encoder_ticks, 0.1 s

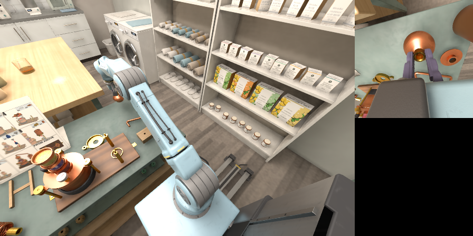R joints 1 56 1 52 -20 72 -20, 772 -3 114, 18 1 -98, 0 -100 -1, 21. Torso joints 418. Base. Camera 0 134 643, 50 -43 -75, -65 -76 0
2056,2680,2057,2645,1818,2871,1816,21,418,0,0,2048

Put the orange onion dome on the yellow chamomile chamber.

2027,2611,2050,2717,1814,2872,1843,0,418,0,0,2048
